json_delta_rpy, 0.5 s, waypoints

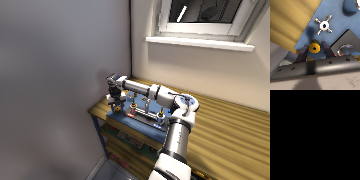R 691 251 30, -1 0 -100, 56 -83 -1, 50. Base. Camera 255 22 526, 79 20 -58, 25 -97 0

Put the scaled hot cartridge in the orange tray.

{"arm": {"position": {"x": 3.9, "y": -18.8, "z": 109.8}}, "base": {"forward": -0.1, "left": 0.0, "turn_left": 0.0}}
